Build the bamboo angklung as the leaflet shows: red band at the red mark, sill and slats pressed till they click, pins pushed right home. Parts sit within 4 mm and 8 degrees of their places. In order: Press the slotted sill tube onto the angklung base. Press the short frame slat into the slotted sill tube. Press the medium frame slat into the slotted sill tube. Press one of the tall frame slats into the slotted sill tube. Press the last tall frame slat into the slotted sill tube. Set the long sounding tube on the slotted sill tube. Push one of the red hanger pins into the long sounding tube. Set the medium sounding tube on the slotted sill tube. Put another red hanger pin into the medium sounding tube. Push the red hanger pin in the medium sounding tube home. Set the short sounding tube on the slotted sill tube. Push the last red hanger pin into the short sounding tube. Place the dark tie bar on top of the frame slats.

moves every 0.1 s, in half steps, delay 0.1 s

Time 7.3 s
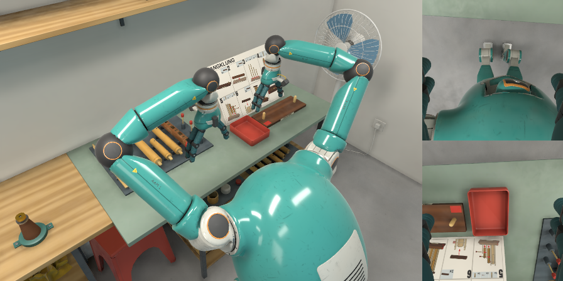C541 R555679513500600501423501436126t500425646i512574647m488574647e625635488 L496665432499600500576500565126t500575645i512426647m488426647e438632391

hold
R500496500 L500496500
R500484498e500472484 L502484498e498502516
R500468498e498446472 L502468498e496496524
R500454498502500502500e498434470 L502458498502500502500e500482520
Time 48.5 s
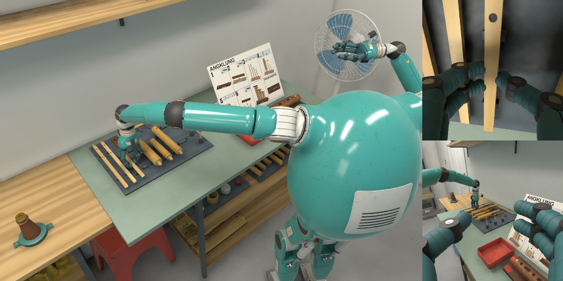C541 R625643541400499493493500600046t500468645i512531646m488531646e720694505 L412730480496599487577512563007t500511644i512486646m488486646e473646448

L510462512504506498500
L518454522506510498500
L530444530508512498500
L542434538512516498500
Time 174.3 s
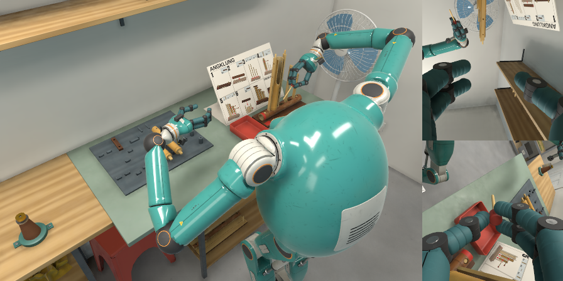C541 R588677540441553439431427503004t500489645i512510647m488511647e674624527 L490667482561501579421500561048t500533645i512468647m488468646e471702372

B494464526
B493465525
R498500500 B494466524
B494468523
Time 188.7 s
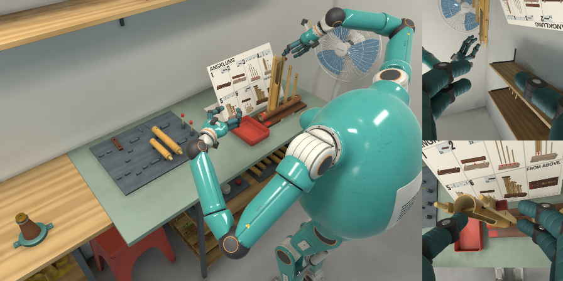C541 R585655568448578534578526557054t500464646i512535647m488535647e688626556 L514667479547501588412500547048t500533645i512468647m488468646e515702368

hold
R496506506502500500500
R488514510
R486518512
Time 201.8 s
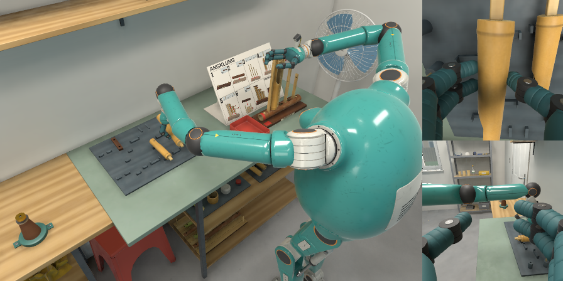C541 R558643523418499443443499582046t500468645i512531647m488531647e680631560 L456716509503599516415510449028t500523645i512478646m488478646e489664435

L540468502526524494500
L544470504526524494500
L546476502526524494500
L548472504528524494500
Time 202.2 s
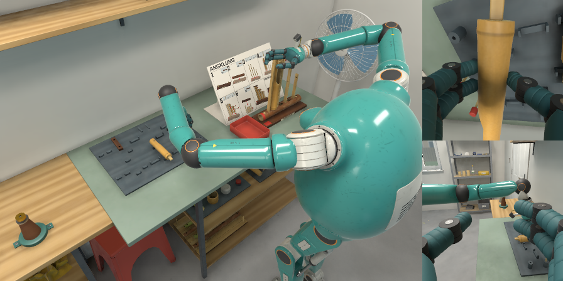C541 R558643524417499444444499583046t500468645i512531647m488531647e679631560 L466709510512593536407523472028t500523645i512478646m488478646e486667420

L548472504528524494500
L550474504528522494500
L554474504528522492500
L554474504528522492500
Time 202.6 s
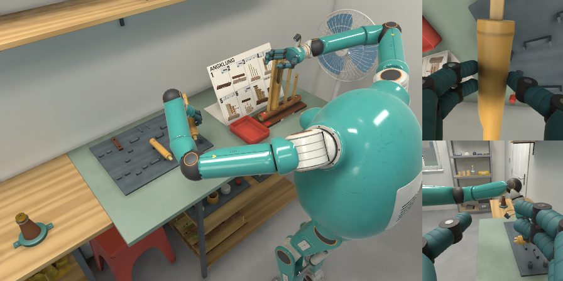C541 R558643523417499444444499583046t500468645i512531647m488531647e680631560 L476704511521584550405530491028t500523645i512478646m488478646e486670413

L554474506530520494500
L556472506530520494500
L556472504530520494500
L558472506532520494500
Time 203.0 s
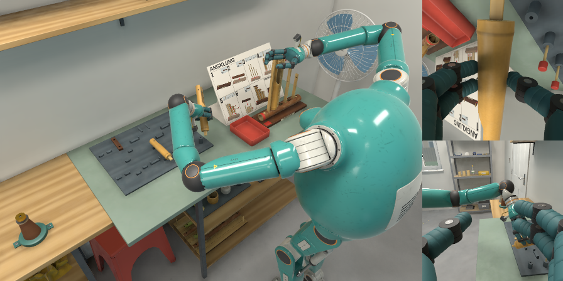C541 R558643524417499444444499583046t500468645i512531647m488531647e680631560 L489697513534570563407533513028t500523645i512478646m488478646e487675407

L558472506532518494500
L558470504530518494500
L560470504530520494500
L562470502530520494500
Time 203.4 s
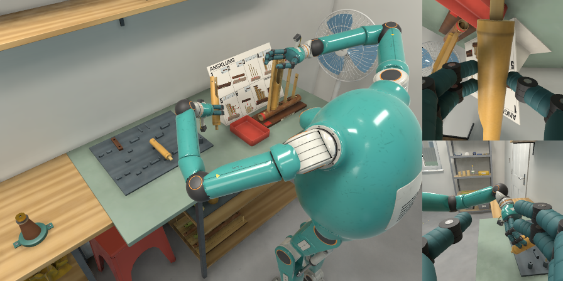C541 R558643524417499444444499583046t500468645i512531647m488531647e680631560 L502690514546553571411531534028t500523645i512478646m488478646e490682403

L562470502532518494500
L562468500532518494500e520536500
L564468500530518494500e520534504
L568466500530520494500e522538510
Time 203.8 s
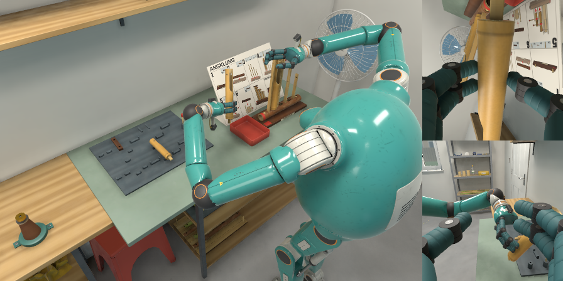C541 R558643523417499444444499583046t500468645i512531647m488531647e680631560 L516683515558534574418524552028t500523645i512478646m488478646e495690403

R500500500 L570466500532520494500
L570464500532518496500
L568464498530516496500
L562466500528514496500
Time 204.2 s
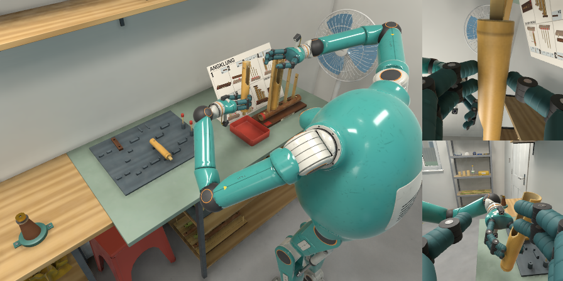C541 R558643523417499444444499583046t500468645i512531647m488531647e680631560 L532675515569515571427513568028t500523645i512478646m488478646e500699406

L554470502524512498500
L544474502518510498500
L532480502514508498500
L520488500510504498500
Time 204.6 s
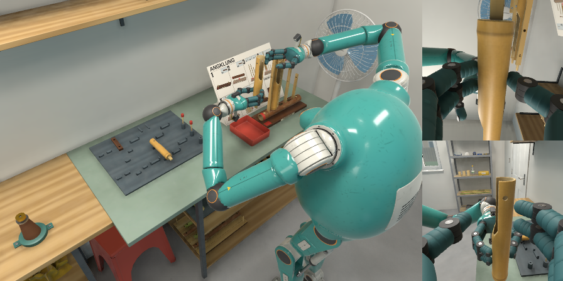C541 R558643524417499444444499583046t500468645i512531647m488531647e680631560 L544668515575501566434501575028t500523645i512478646m488478646e506706412

L508496500
hold
L500500500
hold
R496508498
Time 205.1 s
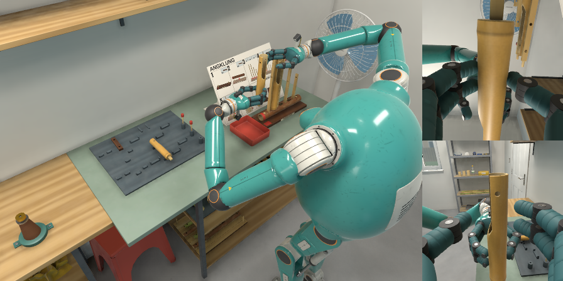C541 R558643523417499444444499583046t500468645i512531647m488531647e680631560 L545667515576500566434500576028t500523645i512478646m488478646e506706412

R492520496500502498500
R486530494500504498500
R484536492500504498500
R484538490498506498500
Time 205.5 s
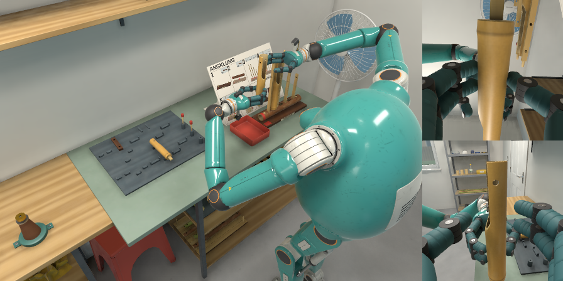C541 R556648522416500445445500584046t500468645i512531647m488531647e678634561 L545667515576500566434500576028t500523645i512478646m488478646e506706412

R484538490498506498500
R482536490500504498500
R478532488500504498500
R476524488
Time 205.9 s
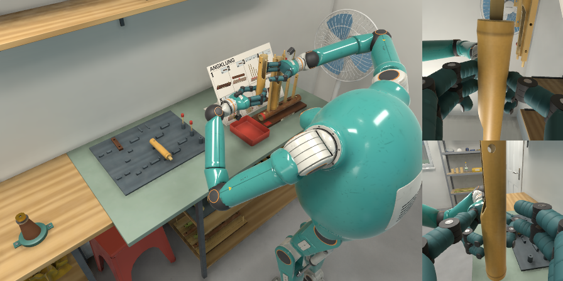C541 R552656520415501448448501585046t500468645i512531647m488531647e674640563 L545667515575500566434500575028t500523645i512478646m488478646e506706412

R478518486
R482510490
hold
hold
